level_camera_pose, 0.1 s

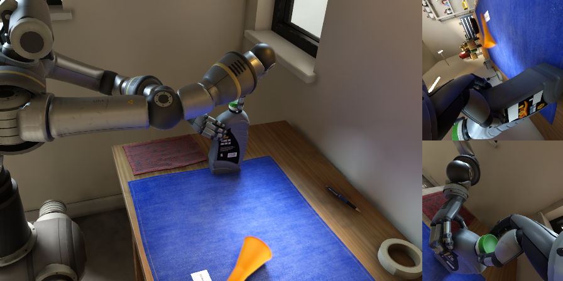R 102 535 1053, 1 100 0, -41 0 91, 38, tips 17 11 105, 19 61 106, 4 62 106, -11 55 102, -23 56 92. L 52 634 1040, 88 42 23, -26 0 97, 51, tips 12 -12 105, 17 -75 105, 3 -76 105, -11 -76 102, -25 -74 91. Camera 787, 3 54 84, 100 -5 0
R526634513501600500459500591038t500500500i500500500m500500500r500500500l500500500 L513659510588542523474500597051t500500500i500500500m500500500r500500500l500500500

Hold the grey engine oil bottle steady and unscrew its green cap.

R526634513501600499489501599037t498501500i499499500r500502500l500502500 L513659510587542523474500597036t504481497i501508500m500506499r500503500l500502500
